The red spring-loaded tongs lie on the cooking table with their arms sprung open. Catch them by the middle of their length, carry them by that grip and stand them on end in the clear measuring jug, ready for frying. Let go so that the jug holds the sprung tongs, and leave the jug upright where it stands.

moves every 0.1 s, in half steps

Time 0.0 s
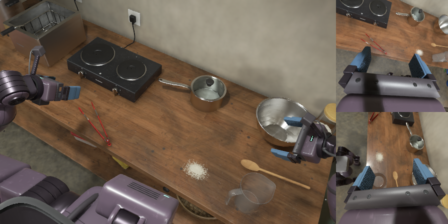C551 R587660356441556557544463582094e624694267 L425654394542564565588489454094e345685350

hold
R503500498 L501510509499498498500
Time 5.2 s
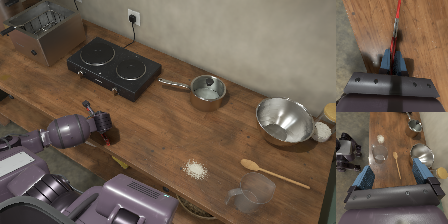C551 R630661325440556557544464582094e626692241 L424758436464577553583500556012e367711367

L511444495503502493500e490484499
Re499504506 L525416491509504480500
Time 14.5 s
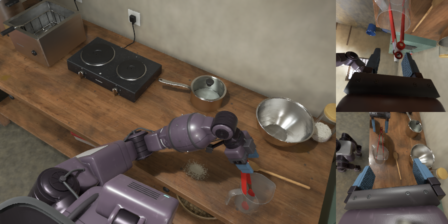C551 R630660324440556557544463582094e626692241 L576697353559575469546500589053e480715379

L492456505
L483428511
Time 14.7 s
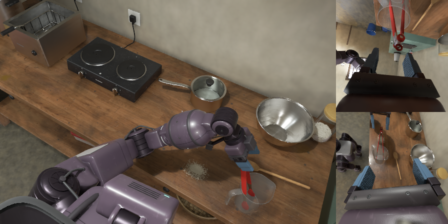C551 R630660324440556557544463582094e626692241 L575691354559574469546500589067e481713380

L473414517
L464408522
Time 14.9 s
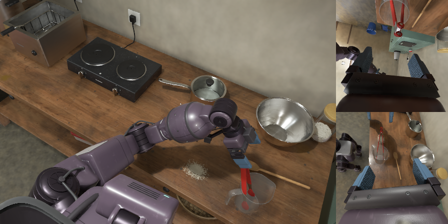C551 R630660324440556557544463582094e626692241 L572682355559574469546500589093e482708383

L461414525
L466434521
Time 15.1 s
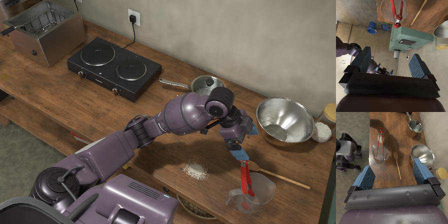C551 R630660324440556557544463582094e626692241 L568674358559574469546500589093e482703386

L475454516
L486478509
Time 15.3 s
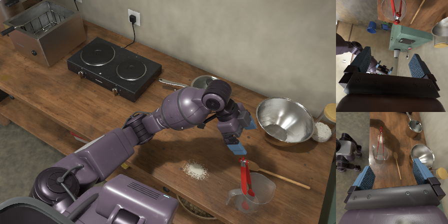C551 R630661324440556557544464582094e626692241 L565670359559574469546500589093e481700387

hold
hold
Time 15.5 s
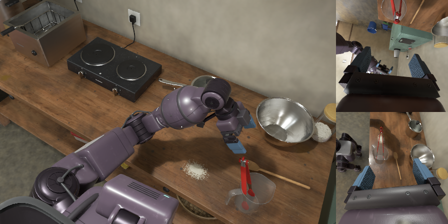C551 R630661324440556557544464582094e626693241 L565669359559574469546500589093e481699388

hold
L500500500
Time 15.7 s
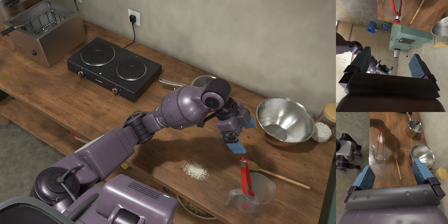C551 R630660324440556557544464582094e626692242 L565669359559574469546500589093e481699388

hold
hold
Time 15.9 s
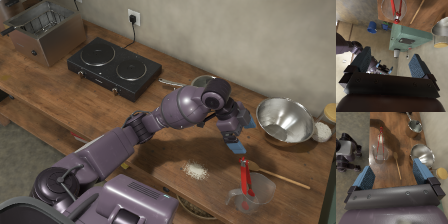C551 R630660324440556557544463582094e626692241 L565669359559574469546500589093e481699388

hold
hold
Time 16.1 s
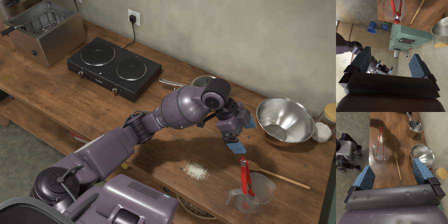C551 R630660324440556557544463582094e626692241 L565669359559574469546500589093e481699388

done
